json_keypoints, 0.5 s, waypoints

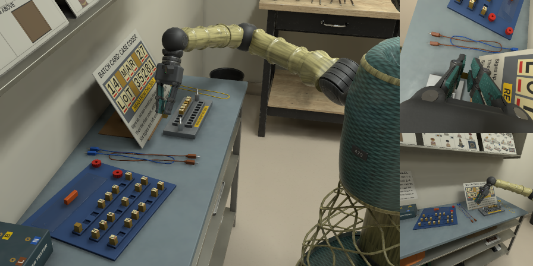R 616 -484 125, 40 36 -84, 67 -74 0, 15. Base. Camera 1295 830 939, -45 -72 -52, -85 53 1
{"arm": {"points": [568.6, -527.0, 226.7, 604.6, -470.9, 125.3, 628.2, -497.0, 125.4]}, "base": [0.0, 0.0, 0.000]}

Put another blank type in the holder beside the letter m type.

{"arm": {"points": [485.5, -587.9, 205.6, 521.8, -534.0, 103.8, 541.3, -554.6, 103.8]}, "base": [0.0, 0.1, 0.000]}
